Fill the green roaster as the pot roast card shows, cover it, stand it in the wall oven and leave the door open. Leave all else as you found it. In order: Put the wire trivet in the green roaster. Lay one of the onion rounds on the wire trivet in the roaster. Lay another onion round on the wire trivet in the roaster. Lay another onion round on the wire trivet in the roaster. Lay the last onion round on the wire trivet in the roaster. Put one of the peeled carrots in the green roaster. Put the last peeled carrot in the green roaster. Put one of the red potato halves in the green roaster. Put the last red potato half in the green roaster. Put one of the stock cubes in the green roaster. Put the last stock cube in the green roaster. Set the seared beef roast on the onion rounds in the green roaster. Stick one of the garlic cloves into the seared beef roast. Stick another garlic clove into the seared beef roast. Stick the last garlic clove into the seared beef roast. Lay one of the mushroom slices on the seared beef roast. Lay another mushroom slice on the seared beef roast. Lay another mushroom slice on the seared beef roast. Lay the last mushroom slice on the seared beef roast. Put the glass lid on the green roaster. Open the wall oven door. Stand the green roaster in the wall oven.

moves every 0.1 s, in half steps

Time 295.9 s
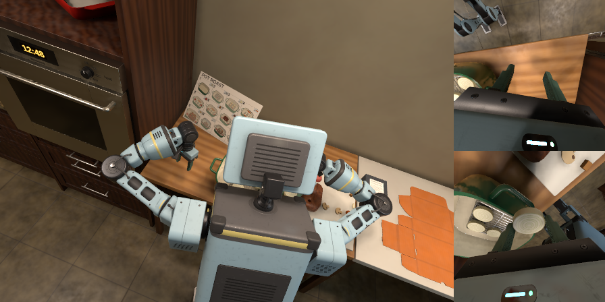C551 R609771414473594480558499418062e692739387 L485767437495600494423500564060e426732401

R383496538500492502500e416492607
R385508538500490502500
R390530535502492502500
R402556530502494500500
R426586524500494502500
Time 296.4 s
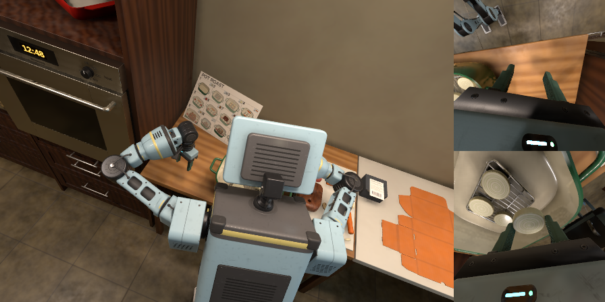C551 R581779423474594478564499423062e669740411 L485767437495600494423500564060e425732401

R453604518500496502500e465552519
R477600510
R492582505
R500554502
R502530500502500500509
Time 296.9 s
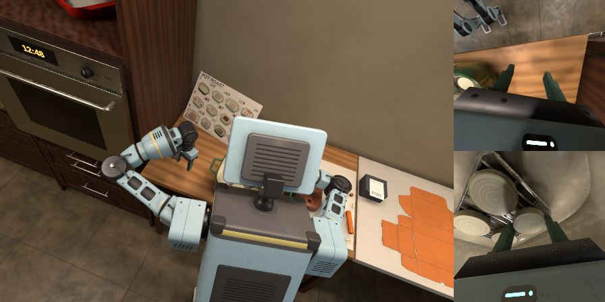C551 R576799424474594477565500424062e663752414 L485767437495600494423500564060e425732401

R500514500
R500504500500500500500
hold
hold
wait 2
R502484500
